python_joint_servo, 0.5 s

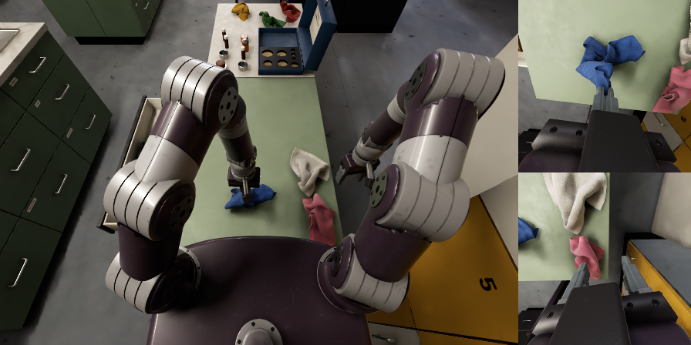R joints 20 30 20 111 0 18 -30, 384 -305 329, 0 0 -100, 17 -98 0, 61. L joints -27 34 19 116 -2 10 26, 351 44 303, 1 0 -100, -5 -100 0, 4. Torso joints 835. Base. Head 0 60. Camera 9 -1 1021, 50 0 -87, 0 -100 0
right.servo_j([0.344, 0.517, 0.355, 1.945, 0.001, 0.320, -0.519])
right.gripper.move(0.061)
left.servo_j([-0.465, 0.588, 0.335, 2.027, -0.036, 0.183, 0.453])
left.gripper.move(0.004)
torso.move(0.835)
base.move(0.000, 0.000, 0.000)
head.move(0.000, 1.049)

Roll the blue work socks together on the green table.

right.servo_j([0.345, 0.517, 0.355, 1.944, 0.003, 0.321, -0.521])
left.servo_j([-0.576, 0.728, 0.325, 1.882, -0.004, 0.194, 0.289])
left.gripper.move(0.000)
